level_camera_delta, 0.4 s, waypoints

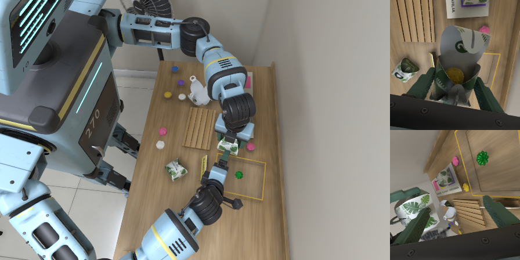R 74 761 260, 31 57 76, -21 82 -53, 100. L 103 720 336, 0 100 0, 92 0 -38, 70. Base. Camera 1735, -3 88 47, 100 3 0

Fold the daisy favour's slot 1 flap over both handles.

R499501496500500500501 L499500499500500500498 B500500500
